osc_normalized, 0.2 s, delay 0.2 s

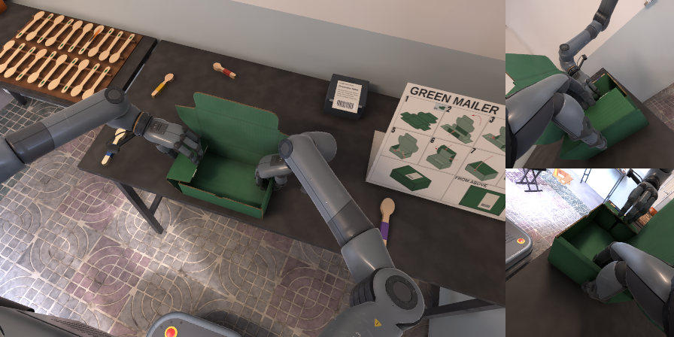R 601 -110 812, -5 -7 -100, -9 99 -7, 3, tips 17 37 122, 24 57 122, 6 56 124, -13 54 120. L 586 122 867, 2 -52 -86, 0 86 -52, 58, tips 15 4 124, 25 -69 126, 6 -72 126, -13 -56 119. Base. Camera 209 -184 1659, 45 15 -88, 32 -95 0

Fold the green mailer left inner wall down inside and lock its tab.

[0.001, 0.001, 0.004, 0.000, 0.000, 0.000, 1.00, 0.000, 0.000, 0.000, 0.000, 0.000, 0.000, 0.000, 0.000, 0.000, 0.000, 0.000, 0.000, -0.002, 0.037, 0.026, 0.000, 0.000, 0.000, 0.10, 0.000, 0.000, 0.000, 0.000, 0.000, 0.000, 0.000, 0.000, 0.000, 0.000, 0.000, 0.000, 0.000, 0.000, 0.000]
